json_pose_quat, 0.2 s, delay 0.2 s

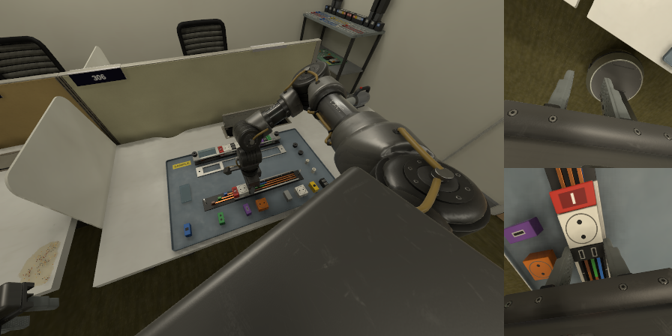R 426 -262 43, 0 0 -100, 96 -28 0, 44. L 360 350 207, 0 0 -100, 0 -100 0, 42. Base. Head -36 53. Camera 111 -44 686, 49 -36 -80, -59 -81 0
{"right": {"position": [0.426, -0.262, 0.043], "rotation": [0.001, -0.799, -0.602, 0.001], "gripper": 0.044}, "left": {"position": [0.360, 0.350, 0.207], "rotation": [0.001, 1.000, 0.001, 0.000], "gripper": 0.042}, "base": [0.000, 0.000, 0.000], "head": [-0.631, 0.922]}

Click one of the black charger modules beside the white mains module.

{"right": {"position": [0.426, -0.262, 0.045], "rotation": [0.001, -0.801, -0.598, 0.001], "gripper": 0.056}}
